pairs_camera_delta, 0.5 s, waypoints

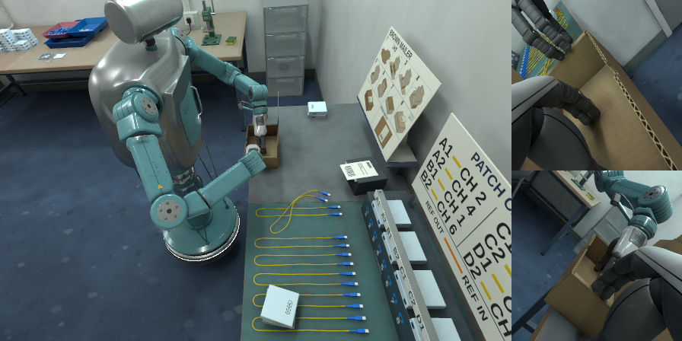R -7 -26 1057, 9 45 89, 3 -90 44, 67, tips 15 6 124, 21 88 126, 4 88 125. L 27 -115 1203, 15 67 73, -4 -73 68, 76, tips 15 -2 125, 21 -93 125, 4 -94 125. Base. Camera 1621, -7 -68 -73

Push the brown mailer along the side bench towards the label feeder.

R: position x=-2 y=-33 z=-21 rotation rx=-9.9 ry=-0.3 rz=+1.1 grip=+29 thumb thumb_x=+0 thumb_y=-18 thumb_z=-1 index index_x=+0 index_y=+18 index_z=-2 middle middle_x=+0 middle_y=+19 middle_z=+1 | L: position x=+34 y=+22 z=-31 rotation rx=-0.1 ry=+12.6 rz=+0.1 grip=+3 thumb thumb_x=+0 thumb_y=+2 thumb_z=+0 index index_x=+0 index_y=-1 index_z=+0 middle middle_x=+0 middle_y=+0 middle_z=+0 | base forward=+0 left=+0 turn_left=+0.0
